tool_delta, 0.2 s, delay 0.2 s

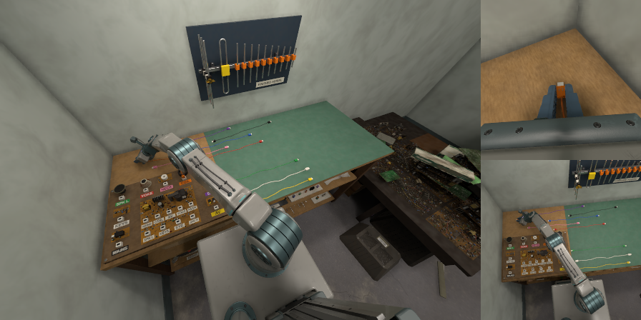R -597 725 580, -78 62 1, 1 -1 100, 13. Base. Camera 746, 0 78 62, 100 0 0

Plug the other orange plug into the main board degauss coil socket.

R519501486500500500487 B500500500
